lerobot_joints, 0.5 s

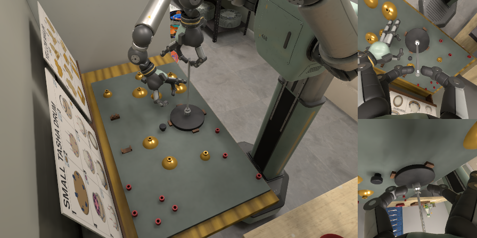R joints 107 24 -130 85 -50 51 -62, 503 -100 967, -43 36 -83, -76 -64 12, 37, tips 0 -28 129, 23 103 129, 0 27 131, -23 102 129. L joints 134 5 -108 99 -70 42 126, 452 -34 1181, 0 0 -100, -53 85 0, 11, tips 0 16 129, 23 -101 130, 0 -13 130, -23 -103 129. Torso joints 775. Base. Camera 731 629 1680, -23 -63 -74, -94 34 0
{"right_j1.pos": 106.6, "right_j2.pos": 23.8, "right_j3.pos": -129.6, "right_j4.pos": 84.6, "right_j5.pos": -49.6, "right_j6.pos": 51.2, "right_j7.pos": -62.0, "right_grip.pos": 30, "right_thumb_x.pos": 0.0, "right_thumb_y.pos": -28.5, "right_thumb_z.pos": 129.1, "right_index_x.pos": 23.0, "right_index_y.pos": 102.6, "right_index_z.pos": 129.0, "right_middle_x.pos": 0.0, "right_middle_y.pos": 26.7, "right_middle_z.pos": 130.7, "right_ring_x.pos": -23.0, "right_ring_y.pos": 102.4, "right_ring_z.pos": 129.3, "left_j1.pos": 134.3, "left_j2.pos": 5.4, "left_j3.pos": -107.8, "left_j4.pos": 98.9, "left_j5.pos": -69.6, "left_j6.pos": 41.5, "left_j7.pos": 126.2, "left_grip.pos": 9, "left_thumb_x.pos": 0.0, "left_thumb_y.pos": 15.5, "left_thumb_z.pos": 129.1, "left_index_x.pos": 23.0, "left_index_y.pos": -101.2, "left_index_z.pos": 130.5, "left_middle_x.pos": 0.0, "left_middle_y.pos": -13.4, "left_middle_z.pos": 130.0, "left_ring_x.pos": -23.0, "left_ring_y.pos": -102.6, "left_ring_z.pos": 128.9, "t1.pos": 774.7, "forward.pos": 0.0, "left.pos": 0.0, "turn_left.pos": 0.0}

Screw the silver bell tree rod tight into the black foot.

{"right_j1.pos": 106.6, "right_j2.pos": 23.8, "right_j3.pos": -129.6, "right_j4.pos": 84.6, "right_j5.pos": -49.6, "right_j6.pos": 51.2, "right_j7.pos": -62.0, "right_grip.pos": 30, "right_thumb_x.pos": 0.0, "right_thumb_y.pos": -28.3, "right_thumb_z.pos": 128.4, "right_index_x.pos": 23.0, "right_index_y.pos": 102.3, "right_index_z.pos": 128.4, "right_middle_x.pos": 0.0, "right_middle_y.pos": 27.0, "right_middle_z.pos": 130.6, "right_ring_x.pos": -23.0, "right_ring_y.pos": 102.7, "right_ring_z.pos": 129.7, "left_j1.pos": 132.9, "left_j2.pos": 5.7, "left_j3.pos": -106.0, "left_j4.pos": 98.5, "left_j5.pos": -72.1, "left_j6.pos": 40.4, "left_j7.pos": 152.2, "left_grip.pos": 0, "left_thumb_x.pos": 0.0, "left_thumb_y.pos": 10.3, "left_thumb_z.pos": 127.5, "left_index_x.pos": 23.0, "left_index_y.pos": -102.5, "left_index_z.pos": 129.2, "left_middle_x.pos": 0.0, "left_middle_y.pos": -6.6, "left_middle_z.pos": 128.1, "left_ring_x.pos": -23.0, "left_ring_y.pos": -102.6, "left_ring_z.pos": 129.9, "t1.pos": 774.9, "forward.pos": 0.1, "left.pos": 0.2, "turn_left.pos": 0.0}
